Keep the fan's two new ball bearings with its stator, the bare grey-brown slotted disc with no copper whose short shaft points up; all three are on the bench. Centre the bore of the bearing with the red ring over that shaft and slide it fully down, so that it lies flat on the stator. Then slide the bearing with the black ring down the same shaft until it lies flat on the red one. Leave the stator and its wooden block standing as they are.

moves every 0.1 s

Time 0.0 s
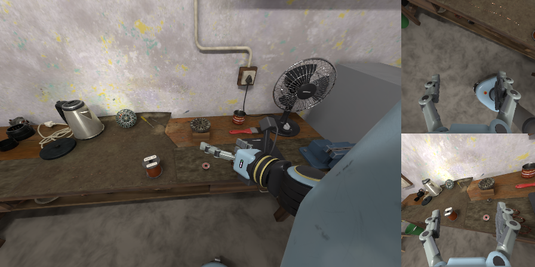C540 R515576324453535581586536535104e602529234 L380578250486592536590497543104e444553179

R500500500500500500460
R500501501498502502460
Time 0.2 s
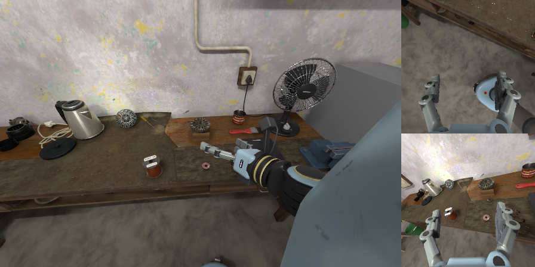C540 R515576324453535581586536535103e602529234 L380578250486592536590497543104e444553179

R500502502494505505460
R499504504490509508460
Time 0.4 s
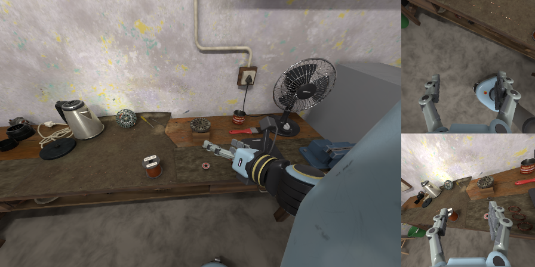C540 R514576325454537581586540531081e601530234 L380578250486592536590497543104e444553179

R498505506488511509467
R498507508487512510500
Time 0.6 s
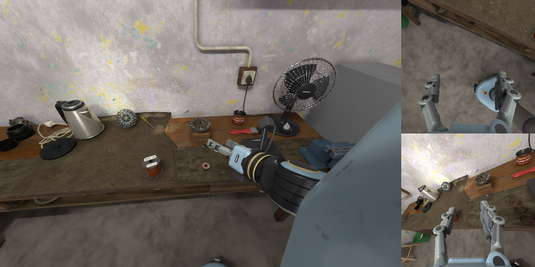C540 R514578327459542581585550517048e599532234 L380578250486592536590497544104e444553179

R498508510487511510500
R497510512487511511500
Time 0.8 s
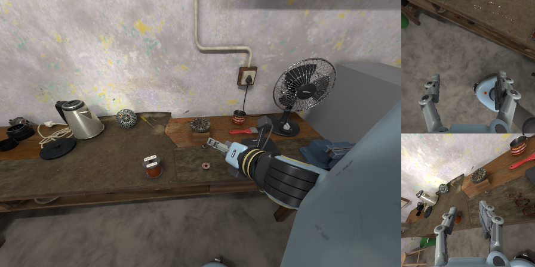C540 R514579329462546580582557505048e597534236 L380578250486592536590497544104e444553179

R496511514487512511500
R495512515486512510500
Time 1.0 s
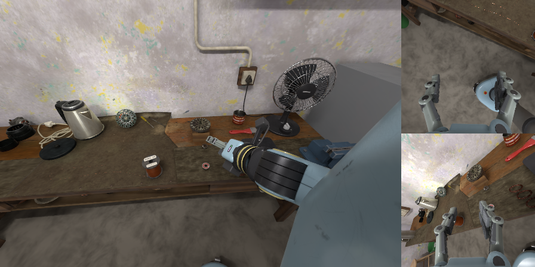C540 R513582332465551579576564492048e596537240 L380578250486592536590497544104e444553179

R495513517487512510500
R495515518487512510500
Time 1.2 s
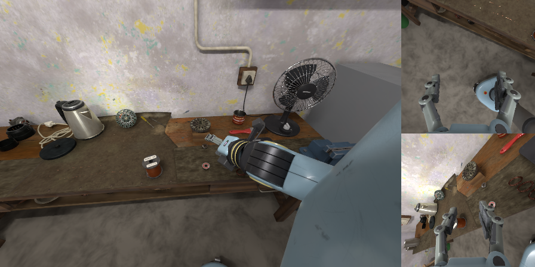C540 R512585336468556577570568480048e594540245 L380578250486592536590497544104e444553179

R495515518487512510500
R495513517487512510500
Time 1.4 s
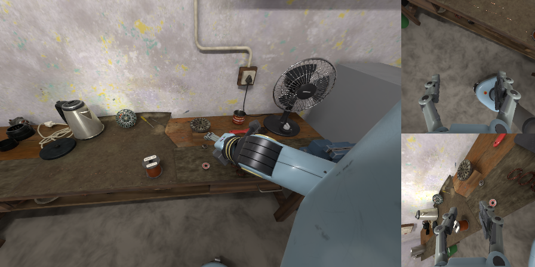C540 R511587338469559575565570471048e593542251 L380578250486592536590497544104e444553179

R495512515487512510500
R496511513486511510500
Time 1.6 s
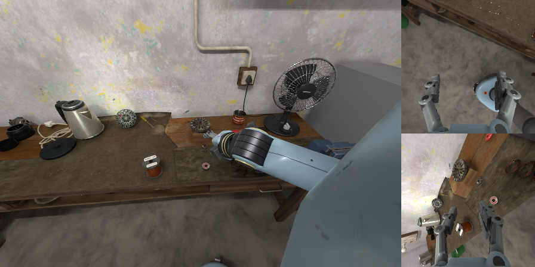C540 R509591342472565570554572456048e592544257 L380578250486592536590497544104e444553179

R496510512486511511500
R497508510487512511500
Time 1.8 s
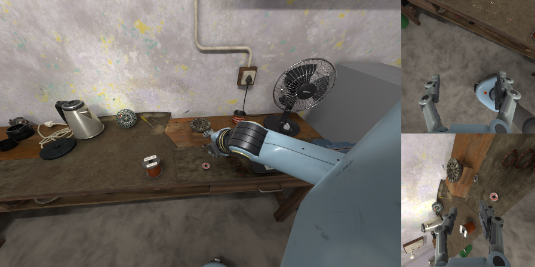C540 R508593345471569566544571445048e592545264 L380578250486592536590497543104e444553179

R497507508487512510500
R498505505488511509500
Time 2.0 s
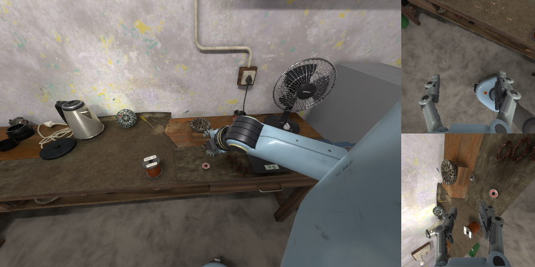C540 R508594346472573562534568435048e591545268 L380578250486592536590497544104e444553179

R498504504489509508500
R499503503492507506500
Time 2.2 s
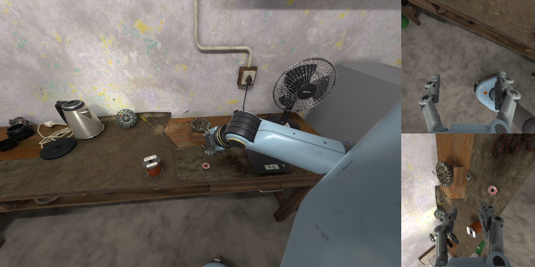C540 R508595347472576558526565428048e592545272 L380578250486592536590497543104e444553179

hold
hold
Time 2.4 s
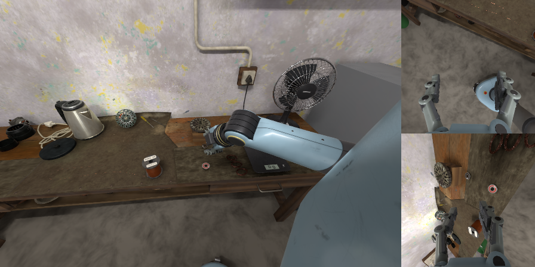C540 R507595347472577558523564427048e592545274 L380578250486592536590497544104e444553179

R501499499
hold
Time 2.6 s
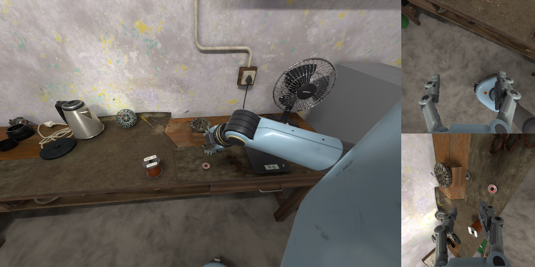C540 R507595347472577558523564427048e592545274 L380578250486592536590497543104e444553179

R500502500 L500502500
R500509500e500509500 L500508500e500509500
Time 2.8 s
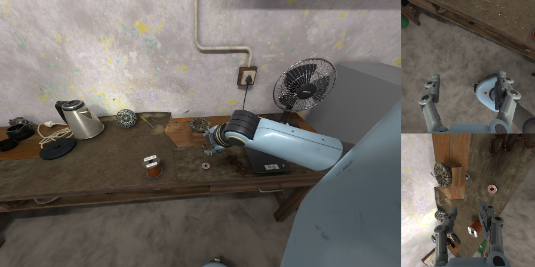C540 R507596347472577558523564427048e592545274 L380578250486592536590497543104e444553179

R500517500e501518500 L500517500e500518500
R501524499e500523499 L501524500e501524500
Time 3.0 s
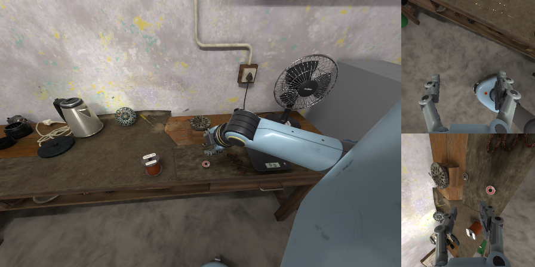C540 R508596347472577558523564427048e592544274 L380578250486592536590497544104e444551179

R500528500e498523498 L500527500e502523499
R500526500e499522498 L500526499e501522499
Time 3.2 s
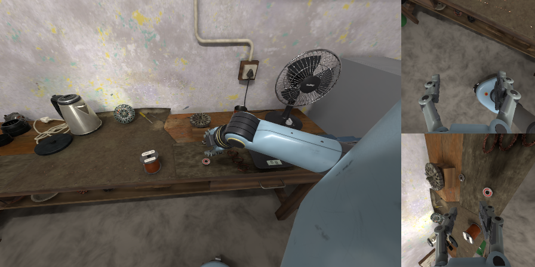C540 R508597347472577558523564427048e591544273 L380580250486592536590497544104e444552179

R500521500e500521500 L500522500e500522500
R500519499e501521501 L500519500e500522500
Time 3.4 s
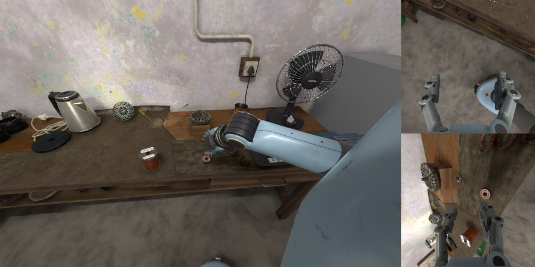C540 R508597347472577558523564427048e591544273 L380580250486592536590497543104e444552179

R500519500e501521502 L500518500e499522500
R500513500e502518503 L500513500e497520501
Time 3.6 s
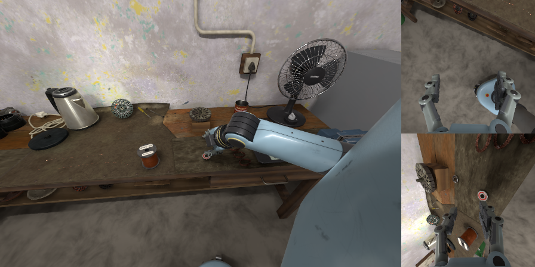C540 R508596347472577558523564427048e592544273 L380579250486592536590497544104e444552179

hold
hold
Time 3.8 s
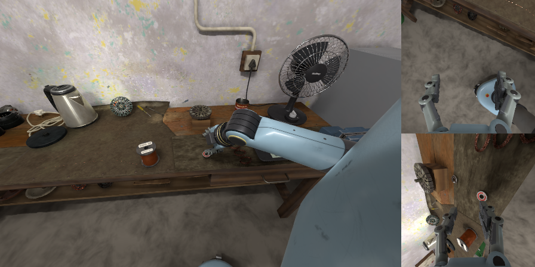C540 R508595347472577558523564427048e592544274 L380577250486592536590497544104e444553179

hold
hold
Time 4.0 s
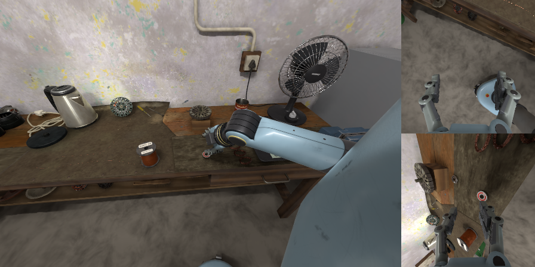C540 R508595347472577558523564427048e592544274 L380578250486592536590497544104e443553179

hold
R500506501494500497500
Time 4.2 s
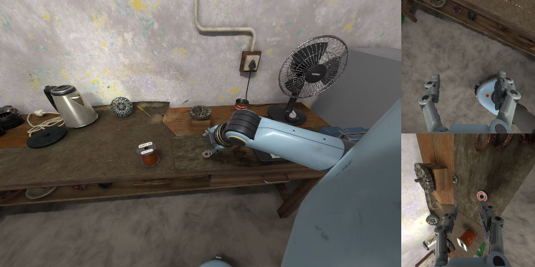C540 R508595347472577557524563426048e592544274 L380578250486592536590497543104e444553179

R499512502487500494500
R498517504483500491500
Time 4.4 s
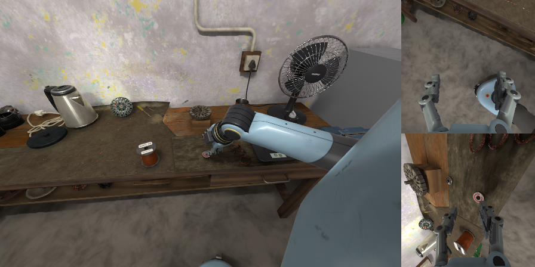C540 R507598348475582551526557422048e590545278 L380578250486592536590497544104e444553179

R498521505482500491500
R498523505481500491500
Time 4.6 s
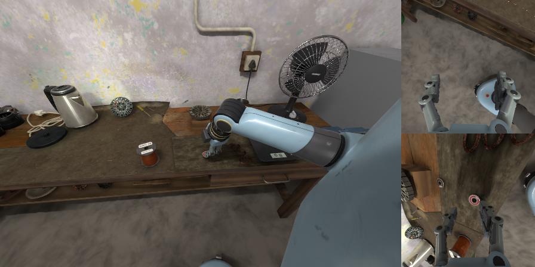C540 R507603349482591537530541414048e585547283 L380578250486592536590497544104e444553179

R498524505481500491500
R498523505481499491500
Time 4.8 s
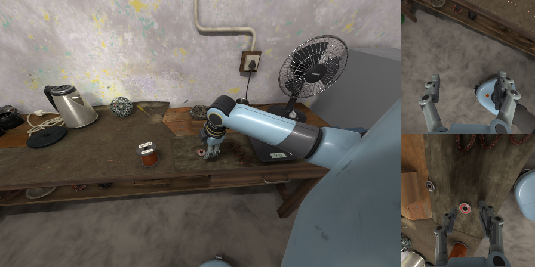C540 R507607350486595528531531410048e579548289 L380578250486592536590497544104e444553179

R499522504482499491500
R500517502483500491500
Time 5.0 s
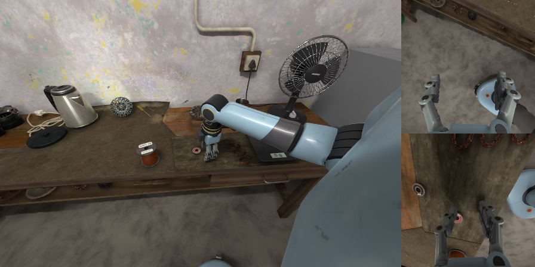C540 R506613350494599511534513407048e573549293 L380578250486592536590497544104e444553179

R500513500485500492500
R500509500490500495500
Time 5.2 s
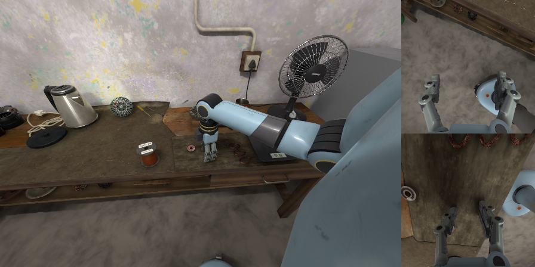C540 R506616351499600501535501406048e567550297 L380578250486592536590497544104e444553179

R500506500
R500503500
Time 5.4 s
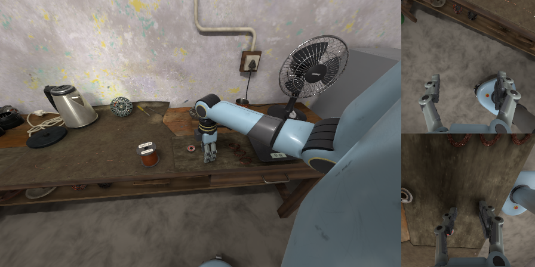C540 R506617351500600499534499406048e565550298 L380578250486592536590497544104e444553179

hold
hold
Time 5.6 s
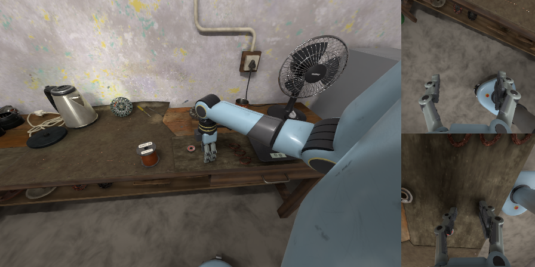C540 R506617351500600500534500406048e564550298 L380578250486592536590497544104e444553179

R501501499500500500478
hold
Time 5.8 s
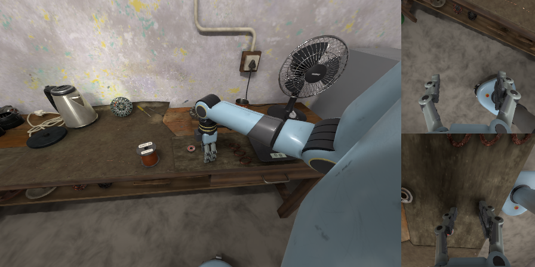C540 R506617351500600500534500406048e565550298 L380578250486592536590497544104e444553179

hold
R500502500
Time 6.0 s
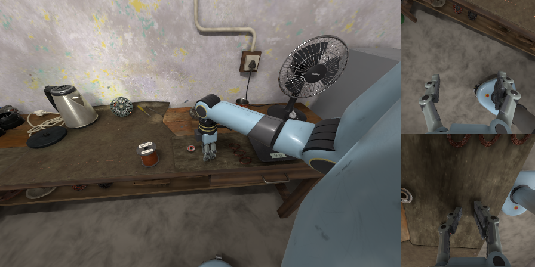C540 R506616351500600500534500406027e565550298 L380578250486592536590497544104e444553179

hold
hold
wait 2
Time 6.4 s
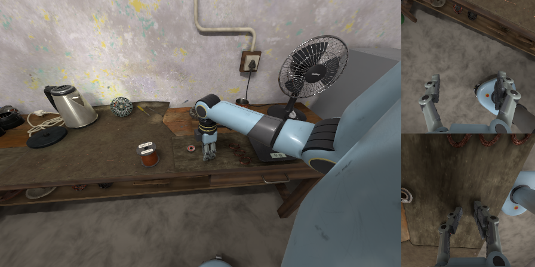C540 R506616351500600500534500406027e565550298 L380578250486592536590497543104e444553179

R496495502500500500521
R491487505
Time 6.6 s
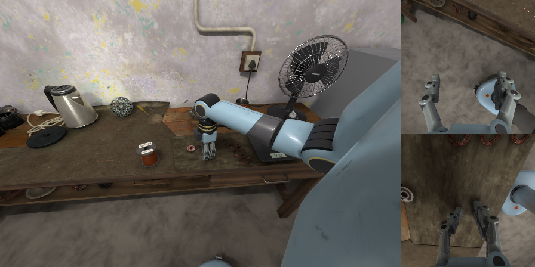C540 R505615351500600500534500406029e564550298 L380578250486592536590497544104e444553179

R483483510
R476485513
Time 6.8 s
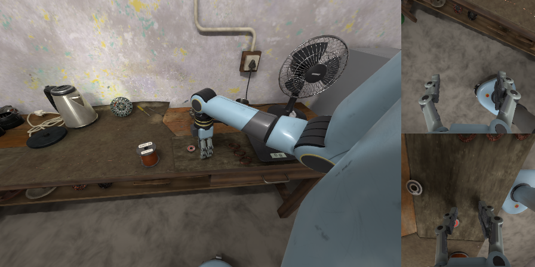C540 R503612353500600500534500406046e561550300 L380578250486592536590497544104e444553179

R471491516
R470497517
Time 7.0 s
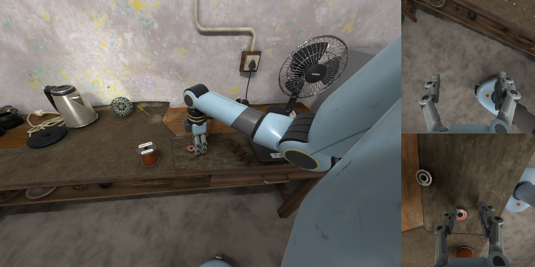C540 R495610357500600499534499406048e555550302 L380578250486592536590497544104e444553179

R475508513
R483515509
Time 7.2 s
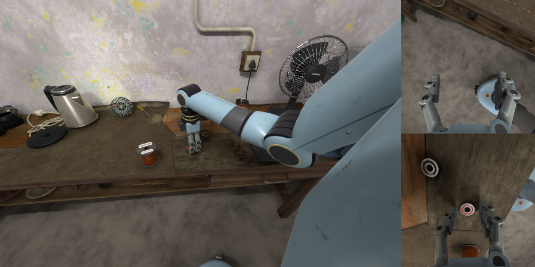C540 R490613359501600499535499406048e547549304 L380578250486592536590497544104e444553179

R493516505
R498512502
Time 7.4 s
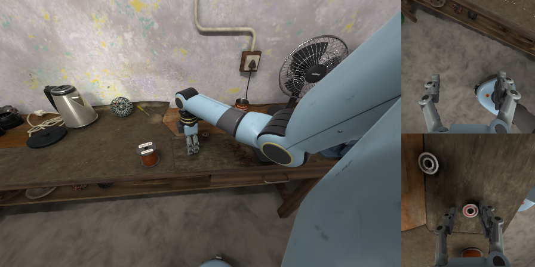C540 R489616360500600499535499406048e544549304 L380578250486592536590497544104e444553179

R500506500
hold
